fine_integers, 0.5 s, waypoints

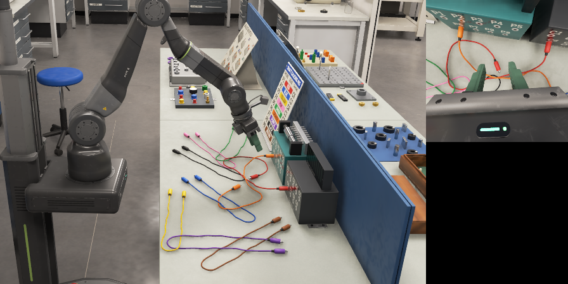R 627 64 996, 41 14 -90, 32 -95 0, 41. Base. Camera 421 -1662 1786, 3 91 -41, 100 -2 3
62724,6370,99642,-29558,-4816,-6722,4138,0,0,0

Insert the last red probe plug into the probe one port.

62924,6366,98642,-30984,6478,-5570,4438,-4,1,1
